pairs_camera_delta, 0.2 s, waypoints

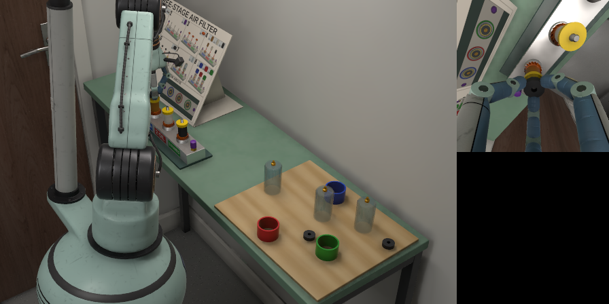R -221 -177 1977, 2 82 57, -76 38 -52, 23, tips 0 -19 146, 18 10 146, -16 11 146. Base. Camera 1991, -1 -81 -59

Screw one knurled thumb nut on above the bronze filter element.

position x=+0 y=+1 z=+1 rotation rx=+0.3 ry=+22.2 rz=+16.2 grip=-15 thumb thumb_x=+1 thumb_y=+11 thumb_z=-5 index index_x=-17 index_y=-9 index_z=-9 middle middle_x=+14 middle_y=-8 middle_z=-8 | base forward=+0 left=+0 turn_left=+0.0
